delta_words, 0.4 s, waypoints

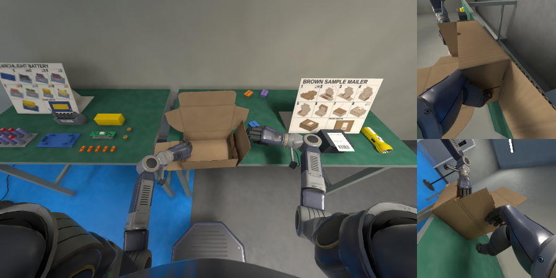R 209 547 413, -58 67 47, -77 -64 -4, 60, tips 15 9 124, 21 84 125, 4 84 125, -12 85 122, -27 86 110. L -125 609 405, -5 57 82, -100 0 -6, 0, tips 16 -40 124, 21 -52 126, 4 -52 125, -12 -52 121, -27 -48 108. Base. Head 0 53. Camera 646, 0 80 61, 100 0 0

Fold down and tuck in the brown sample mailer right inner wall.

R left 61 down 3 away 4 tipright 3t500500500i500500500m500500500r500501500l499501499 L left 1 down 7 near 1 tipaway 0t508464479i499521490m501510495r501505498l500500500 B500500500 E499500
